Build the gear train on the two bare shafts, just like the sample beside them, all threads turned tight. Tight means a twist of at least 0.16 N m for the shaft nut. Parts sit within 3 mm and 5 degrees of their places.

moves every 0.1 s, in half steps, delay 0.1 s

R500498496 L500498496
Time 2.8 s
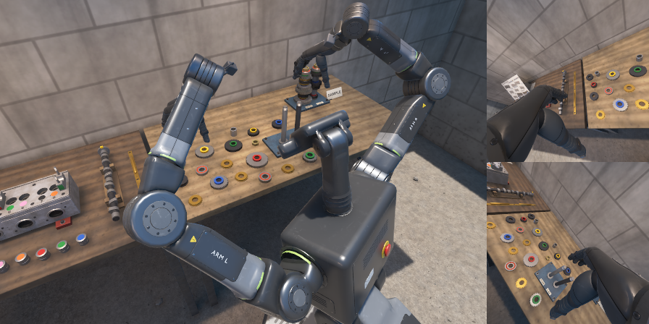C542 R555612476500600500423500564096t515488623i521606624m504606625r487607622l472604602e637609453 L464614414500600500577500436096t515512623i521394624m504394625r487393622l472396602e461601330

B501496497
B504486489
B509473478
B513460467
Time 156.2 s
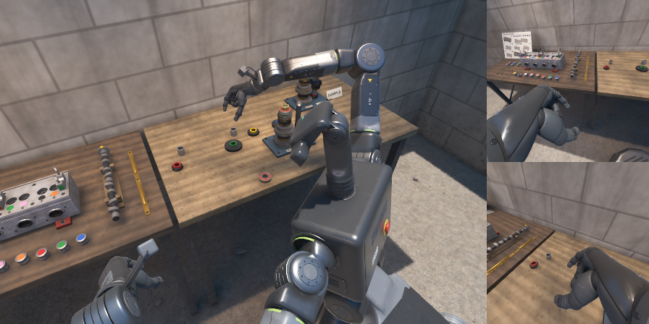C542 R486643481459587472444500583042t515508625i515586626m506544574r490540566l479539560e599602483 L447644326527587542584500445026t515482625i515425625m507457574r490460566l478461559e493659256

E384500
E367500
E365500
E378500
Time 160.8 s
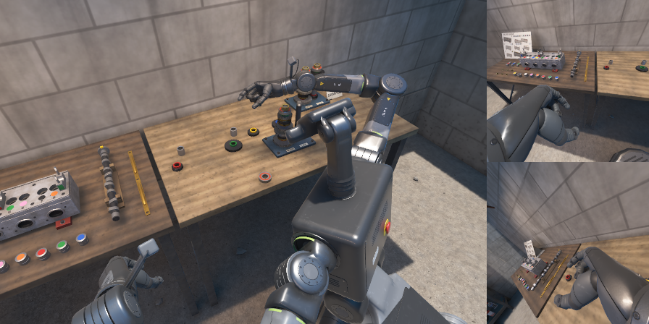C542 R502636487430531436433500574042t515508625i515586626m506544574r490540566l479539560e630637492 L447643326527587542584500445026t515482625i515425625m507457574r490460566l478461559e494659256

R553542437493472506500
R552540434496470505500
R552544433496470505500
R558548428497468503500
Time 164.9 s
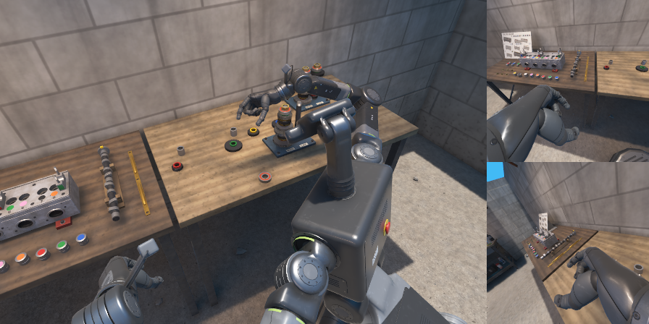C542 R502640464455552427415499552042t515508625i515586626m506544574r490540566l479539560e615651501 L447643326527587542584500445026t515482625i515425625m507457574r490460566l478461559e493659256

hold
R471512503503510497500
R438528505509520493500
R407542506515528489500
R396546506516532487500e404470514
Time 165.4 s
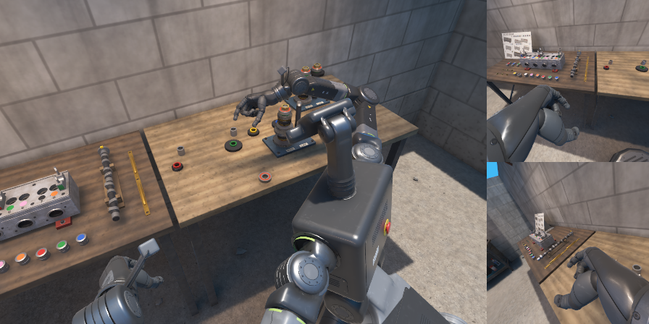C542 R495644465451556433419500558042t515508625i515586626m506544574r490540566l479539560e606649503 L448643326527587542584500445026t515482625i515425625m507457574r490460566l478461559e493659256

R392546507516534487500
R392546507514536486500
R392546507514536486500
R392550507512536485500
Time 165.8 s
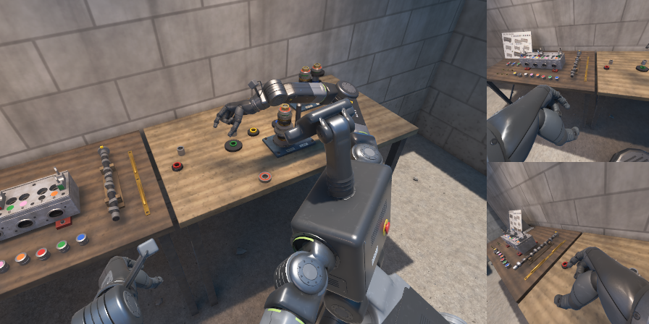C542 R474654467444566450433501575042t515508625i515586626m506544574r490540566l479539560e584644503 L447644326527587542584500445026t515482625i515425625m507457574r490460566l478461559e493659256

R394554507513536484500
R396558508511536483500e373486463
R399564510510534485500e378490454
R404570514510532485500
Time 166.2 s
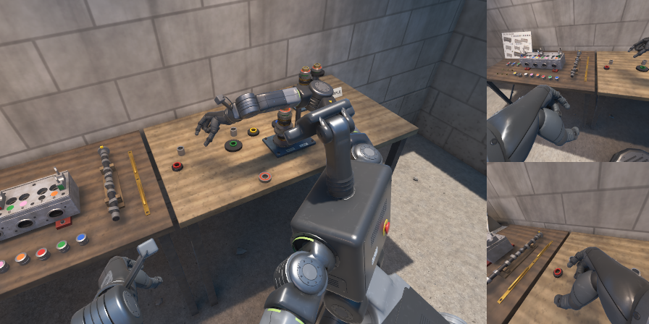C542 R453665469443576468452501588042t515508625i515586626m506544574r490540566l479539560e560641497 L447644326527587542584500445026t515482625i515425625m507457574r490460566l478461559e493659256

R410576516508530484500
R414582517506530485500
R418588517506528485500
R426592518503526486500
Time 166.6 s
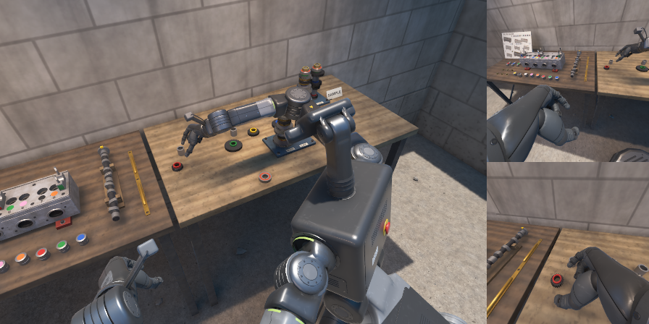C542 R435680473446583483470500595042t515508625i515586626m506544574r490540566l479539560e540645486 L447644326527587542584500445026t515482625i515425625m507457574r490460566l478461559e494659256

R445586513502518490500
R466574510502512494500
R485546505
R497520503
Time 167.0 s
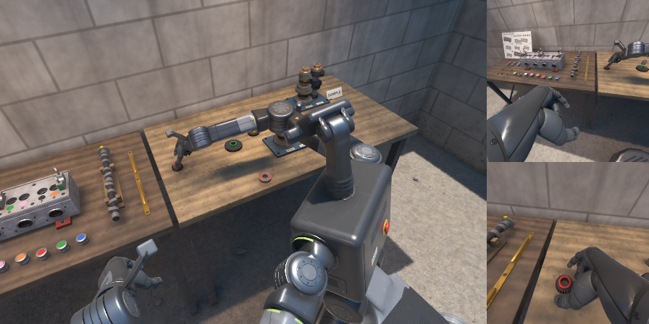C542 R425696475451586490480500598042t515508625i515586626m506544574r490540566l479539560e530651478 L447644326527587542584500445026t515482625i515425625m507457574r490460566l478461559e494659256

R502502501500502500500
hold
hold
R503512503t500503500i500496500
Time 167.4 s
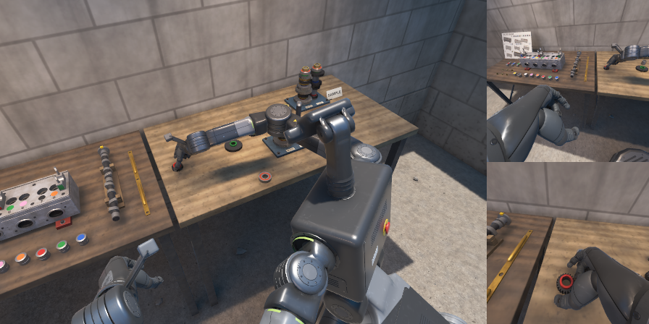C542 R425697475451586491481500598042t515508625i515586626m506544574r490540566l479539560e530652477 L447643326527587542584500445026t515482625i515425625m507457574r490460566l478461559e494659256

R505526504
R505532504i500496500
R503526503t500502500
R502514501t500500499i500498500
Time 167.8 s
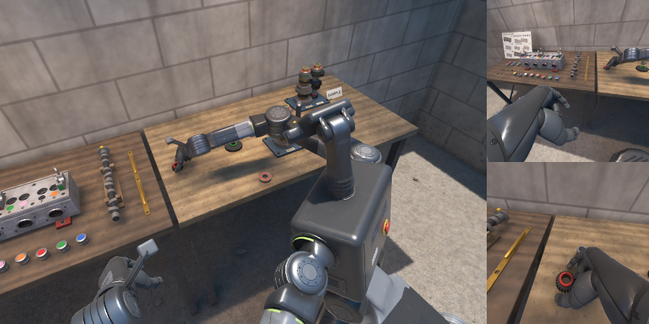C542 R425702476451587491481500598038t515510625i515581626m506544574r490540566l479539560e530654477 L447644326527587542584500445026t515482625i515425625m507457574r490460566l478461559e494659256

Rt500508499i500491499m500500498r500500498l500500499
Rt500502500i499500500m500500501r500499500l501500500
Rm500500501r500500501
Rm500500501r500500501
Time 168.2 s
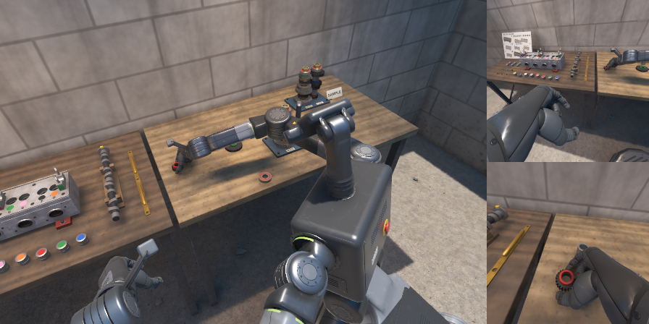C542 R425704476451586491481500598031t516515624i515578625m506543574r490540566l479539559e530655477 L447644326527587542584500445026t515482625i515425625m507457574r490460566l478461559e494659256

Rt499504500i500495500
hold
Rt499505500
Rt500505500i500494500
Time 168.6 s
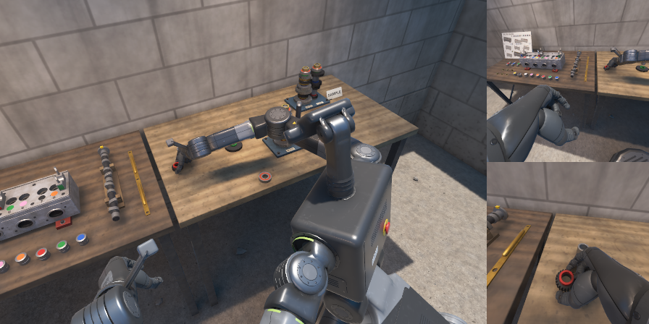C542 R425703476451586491481500598029t515516625i515576626m506543574r490540566l479539560e530655477 L447644326527587542584500445026t515482625i515425625m507457574r490460566l478461559e494659256

Rt500505500i500499500
Rt500505500
Rt500504499i501493499
Rt500512498i501484497m500500497r500500497l500500498
Rt501519495i503477494l500500497
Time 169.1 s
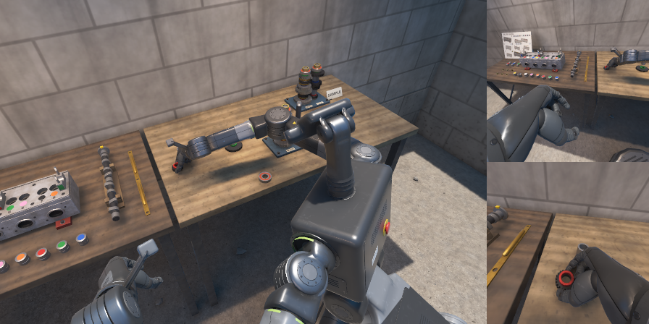C542 R425703476451586491481500598024t516520625i515574626m506543574r490540566l479539560e530655477 L447644326527587542584500445026t515482625i515425625m507457574r490460566l478461559e494659256

Rt501522495i503478494m500500497r500500497
R504494501t501515497i502486497m500500497r500500497l501500497
R504488501t500509498i500491498m500500497r500500497
R505466504500498500500m500500497r500500497l501501498
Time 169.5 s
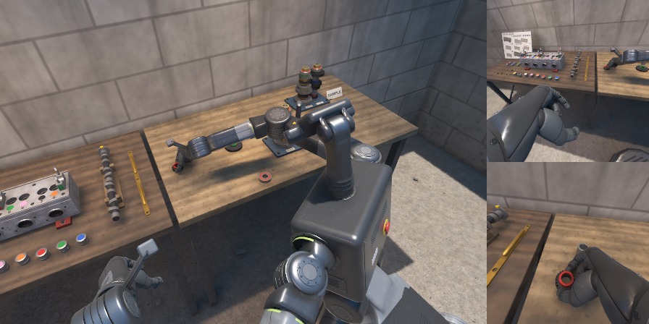C542 R425703476451587491482500598023t516520624i516571625m506543570r490540562l479539556e530655477 L447644326527587542584500445026t515482625i515425625m507457574r490460566l478461559e494659256

R507434505500492500500m500500497r500500497l500500498
R515406512500484500500t500511498i501490498m500500497l500500498
R522388521500474500500t501511498m500500497r500501497l500500498
R531384531500468500500t501513498i502488497m500500497l500501498
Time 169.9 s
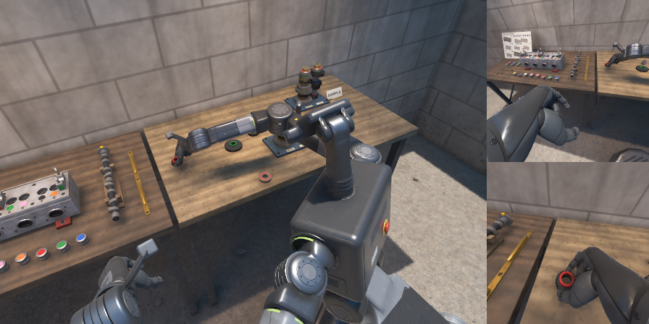C542 R426691477452587487475500597024t515519624i515571625m506544566r490540559l479540553e534647481 L447644326527586542584500445026t515482625i515425625m507457574r490460566l478461559e494659256

R535384536499462502500t501516497i502485496m500501498
R546392535499462502500t501518497i502483496r499501499l500501499
R560398534500466500500t502520496i502482496m500501499l500501499
R574404531500472500500t502522495i503480495r499502499
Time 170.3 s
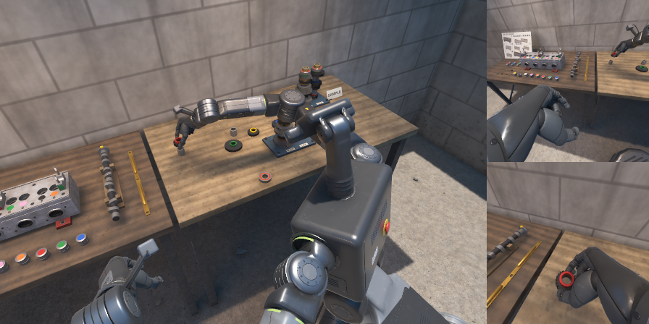C542 R434670483456586476453500588023t515520624i515571625m506544563r490541557l479541552e546640489 L447644326527587542584500445026t515482625i515425625m507457574r490460566l478461559e494659256

R586412528500478500500i503479494
R596424525500484500500
R603432523500488500500
R608442526500492500500
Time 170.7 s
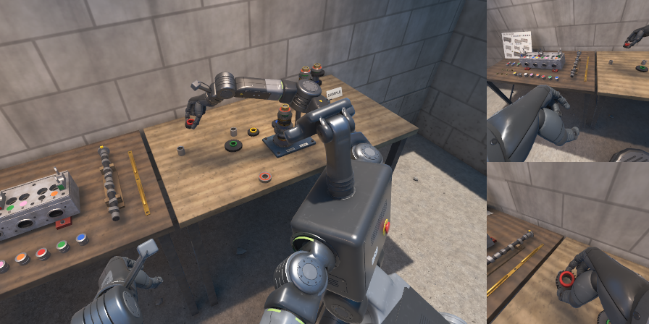C542 R450654488459587471441500581023t515520624i515571625m506545563r490542556l478541551e562636497 L447644326527586542584500445026t515482625i515425625m507457574r490460566l478461559e494659256

R613452525
R616462527
R616470527
R619478530498504499500
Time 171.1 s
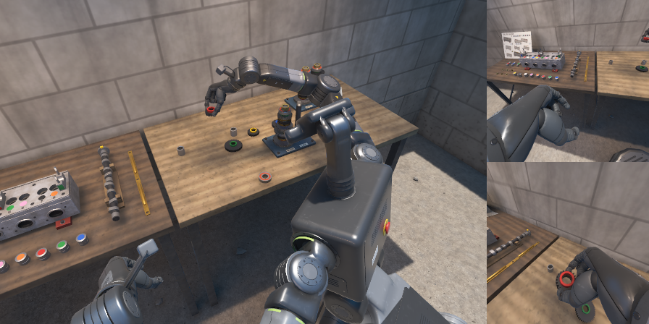C542 R471645493460586470439499579023t515520624i515571625m506545563r490543556l478541551e580636501 L447644326527586542584500445026t515482625i515425625m507457574r490460566l478461559e494659256

R620486533498506499500e602514508
R620492533500506500500e606520503
R620498533501506498500e602524497
R619500532498508499500e600530492
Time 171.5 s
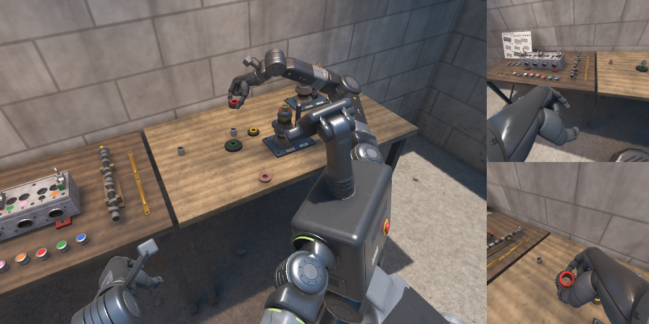C542 R494643499459586471442499581023t515520624i515571625m506545563r490543556l478541551e601640502 L447644326527587542584500445026t515482625i515425625m507457574r490460566l478461559e493659256

R620502534498508499500
R618504534500508500500
R620508534501510498500
R618510534501510498500
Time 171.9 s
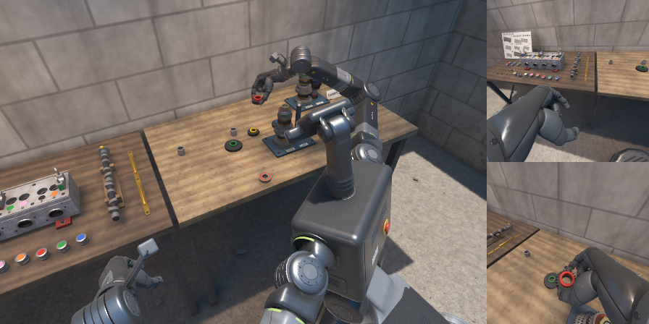C542 R516644506457586473446500584023t515520624i515571625m506545563r490543556l478541551e619648499 L447643326527587542584500445026t515482625i515425625m507457574r490460566l478461559e493659256

R618510534500510500500
R618512534498510499500
R618514534498510499500
R607516529501508498500
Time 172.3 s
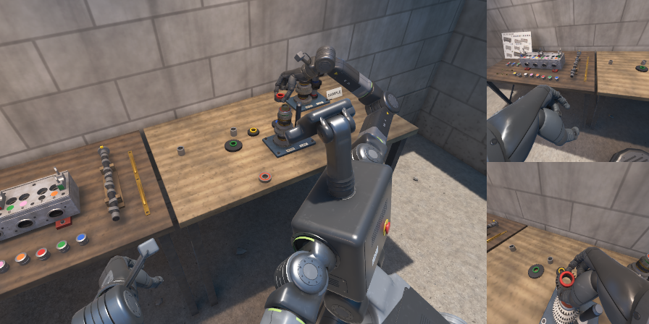C542 R539647513455586476453500588023t515520624i515571625m506545563r490543556l478541551e635656492 L447643326527587542584500445026t515482625i515425625m507457574r490460566l478461559e493659256

R591520525501508498500
R562516518
R531508508
R507500503
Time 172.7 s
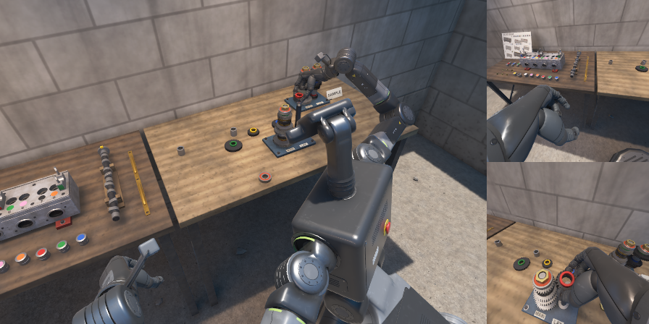C542 R555650517455586478456500590023t515520624i515571625m506545563r490543556l478541551e644661486 L448643326527587542584500445026t515482625i515425625m507457574r490460566l478461559e493659256

hold
hold
hold
hold
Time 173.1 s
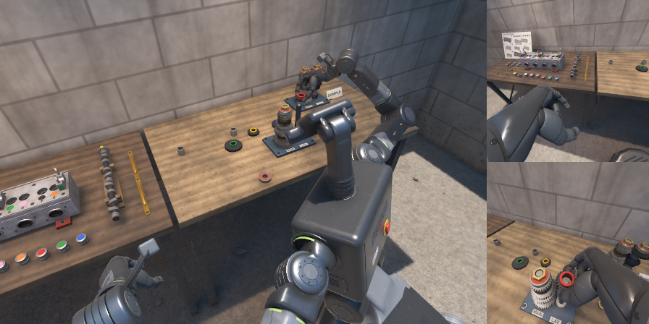C542 R555650517455587478456500590023t515520624i515571625m506545563r490543556l478541551e644661486 L448643326527587542584500445026t515482625i515425625m507457574r490460566l478461559e493659256

R494506500
R489516500
R492526499e509510495
R496530499e513514490
R500546500e519518484
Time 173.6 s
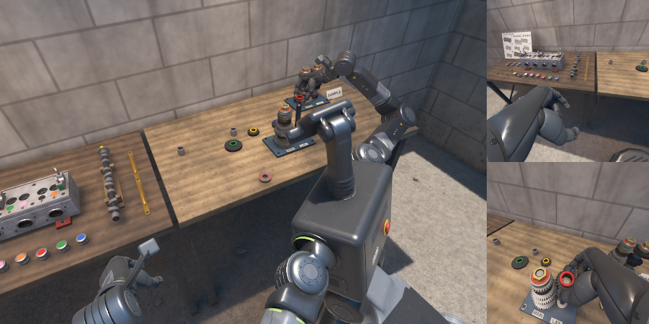C542 R554654517455587478456500590023t515520624i515571625m506545563r490543556l478541551e645662485 L447643326527587542584500445026t515482625i515425625m507457574r490460566l478461559e493659256

R500560500e527518476
R500580500e530524467 Le501500498
R500592500e534522464
R500600500e534520464
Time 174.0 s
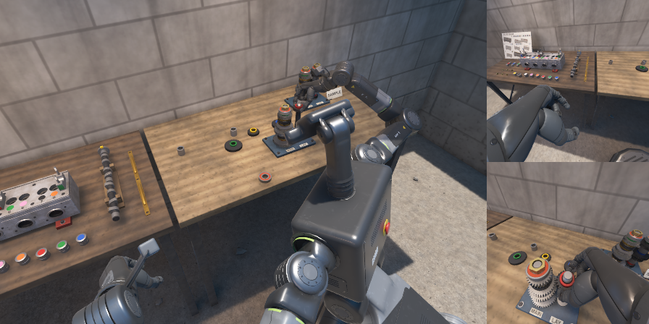C542 R554667517455587478456500590023t515520624i515571625m506545563r490543556l478541551e650666479 L448643326527587542584500445026t515482625i515425625m507457574r490460566l478461559e493659256

R500602500e530518462 Le503496499
R498602499e528512468
R499598497e522510472
R501586498e516506481
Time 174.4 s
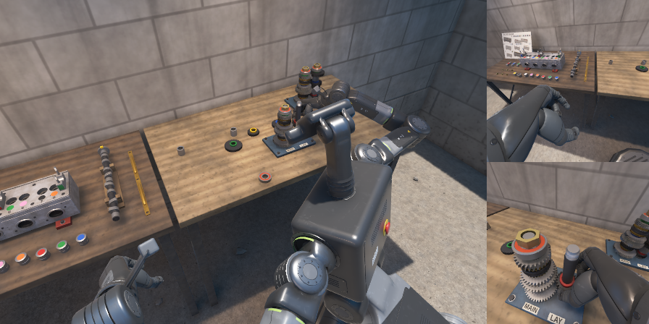C542 R554687517455586478456500590023t515520624i515571625m506545563r490543556l478541551e655669473 L448643326527587542584500445026t515482625i515425625m507457574r490460566l478461559e493659256

R498564499e511506487
R500534500
R501514498
hold
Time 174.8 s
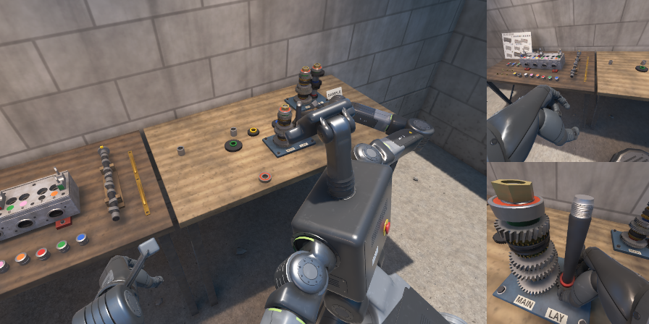C542 R554698517455586478456500590023t515520624i515571625m506545563r490543556l478541551e656669471 L448643326527587542584500445026t515482625i515425625m507457574r490460566l478461559e493659256

hold
Rt501511498i502489498
Rt500499500i500499500
Ri500501500
Rt500498500i500501500
Rt500498500i500501500
Rt500497500i500502500
R499498502t500493500i500509500m500499504r500500503l500500502
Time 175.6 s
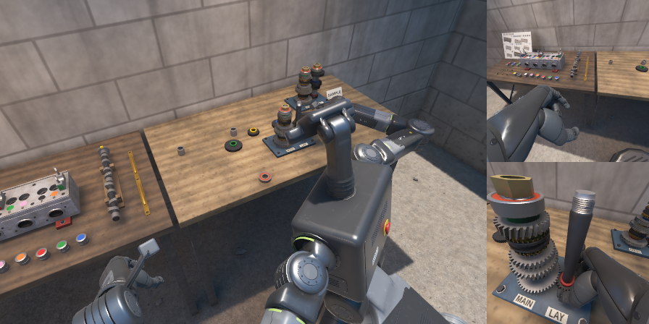C542 R554698517455587478456500590027t515518624i515574625m506545563r490543556l478541551e656669471 L448643326527587542584500445026t515482625i515425625m507457574r490460566l478461559e493659256

Rm500498507r500499504l500499503
Rt500496500i500505500m500498507r500498507l501498506
Rm500500506
R505482504500502500500m500501505r500500503l500500503
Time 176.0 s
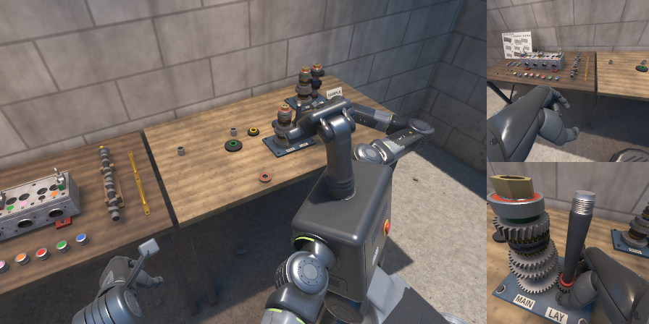C542 R554698517455587478456500590036t515512624i515582625m506543570r490541562l478540556e656669471 L448643326527587542584500445026t515482625i515425625m507457574r490460566l478461559e493659256

R516454515r500500502l500500502
R515420521500504500500r500500502l500500502
R503396520500506500500e477492530
R483382515500508500500r500500501e466484549
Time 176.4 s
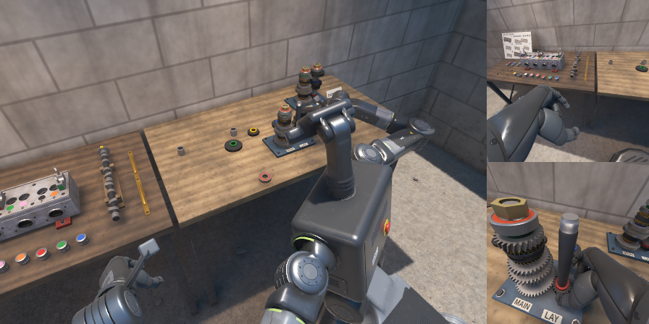C542 R556688520455587479458500591037t515511624i515582625m506544574r490541565l478539559e655668473 L448643326527587542584500445026t515482625i515425625m507457574r490460566l478461559e493659256

R471380512500508500500e453474559
R463382507500508500500e446464565
R459382505500508500500e436460563
R457382506500508500500
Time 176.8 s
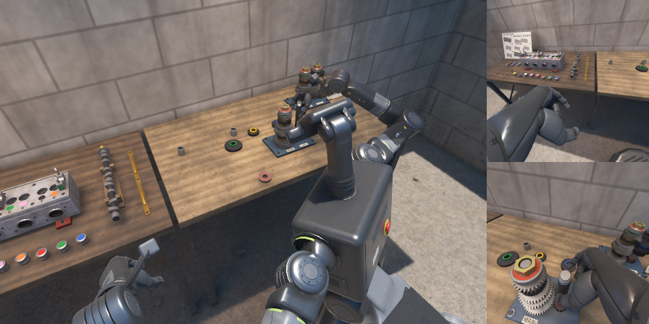C542 R551665522453587481463500593038t515510624i515582625m506544574r490541565l478540559e645663485 L448643326527587542584500445026t515482625i515425625m507457574r490460566l478461559e494659256

R455382506500508500500t500503500
R452386502500508500500t500501500
R450386502500510500500
R450386502500510500500
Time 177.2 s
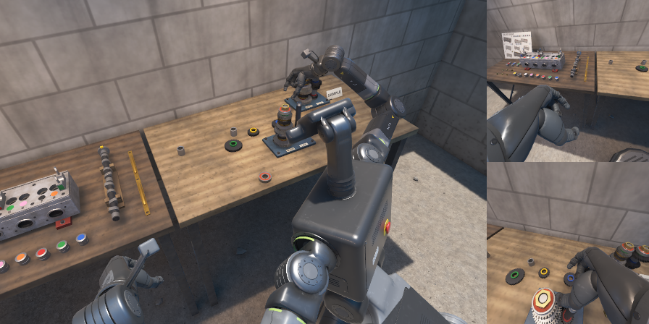C542 R542643523453587484468500595036t515512624i515582625m506544574r490541565l478540559e629652495 L447643326527587542584500445026t515482625i515425625m507457574r490460566l478461559e494659256

R448386501500508500500
R446386500502506501500e408422520
R444388499502506501500e411416508
R444390499502506501500
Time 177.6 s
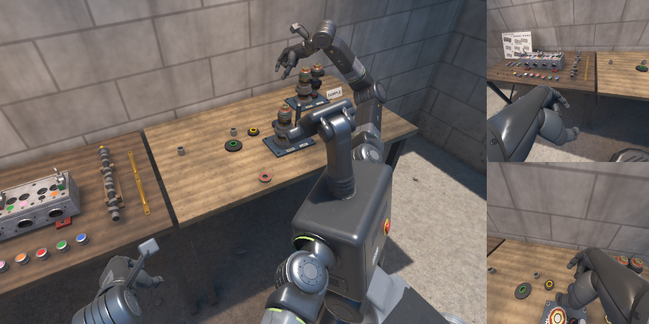C542 R531621523452587486473500596036t515512624i515582625m506544574r490541565l478540559e611637500 L447643326527587542584500445026t515482625i515425625m507457574r490460566l478461559e494659256

R440392500500506500500
R436394498
R430396498
R423406498502496501500
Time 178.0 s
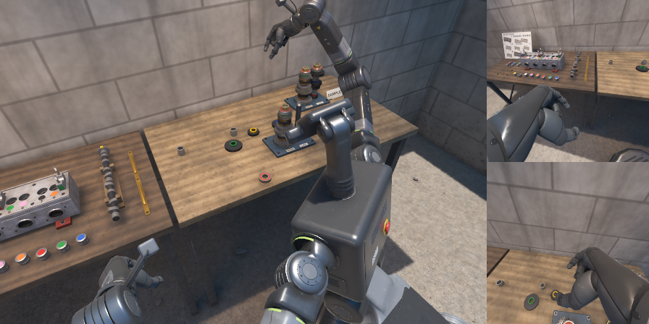C542 R519601523452587487476501597036t515512624i515582625m506544574r490541565l478540559e593620496 L447643326527587542584500445026t515482625i515425625m507457574r490460566l478461559e493659256

R411418497502490501500
R403448496501482503500
R397490494501472503500
R398534492501470503500
